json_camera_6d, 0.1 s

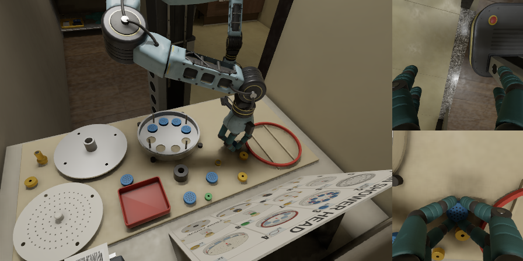R 115 39 698, -8 69 72, 86 -32 39, 3, tips 20 -8 129, 19 11 130, -19 7 129, -19 -11 130. L 174 -297 1285, -8 68 73, -80 39 -45, 112, tips 19 66 131, 19 -66 131, -19 -66 131, -19 66 131. Base. Camera 1358, 8 -68 -73
{"right": {"position": [0.115, 0.039, 0.698], "rotation": [-0.501, -0.654, 0.566, 0.862, -0.319, 0.394], "gripper": 0.003, "thumb": [0.020, -0.008, 0.129], "index": [0.019, 0.011, 0.130], "middle": [-0.019, 0.007, 0.129], "ring": [-0.019, -0.011, 0.130]}, "left": {"position": [0.174, -0.297, 1.285], "rotation": [0.592, 0.622, -0.513, -0.802, 0.389, -0.454], "gripper": 0.112, "thumb": [0.019, 0.066, 0.131], "index": [0.019, -0.066, 0.131], "middle": [-0.019, -0.066, 0.131], "ring": [-0.019, 0.066, 0.131]}, "base": [0.000, 0.000, 0.000]}

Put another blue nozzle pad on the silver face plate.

{"right": {"position": [0.114, 0.027, 0.684], "rotation": [-0.501, -0.655, 0.566, 0.862, -0.319, 0.394], "gripper": 0.000, "thumb": [0.019, -0.004, 0.127], "index": [0.019, 0.000, 0.126], "middle": [-0.019, 0.000, 0.126], "ring": [-0.019, 0.000, 0.125]}, "left": {"position": [0.174, -0.297, 1.285], "rotation": [0.592, 0.621, -0.514, -0.802, 0.389, -0.453], "gripper": 0.112, "thumb": [0.019, 0.066, 0.131], "index": [0.019, -0.066, 0.131], "middle": [-0.019, -0.066, 0.131], "ring": [-0.019, 0.066, 0.131]}, "base": [0.000, 0.000, 0.000]}
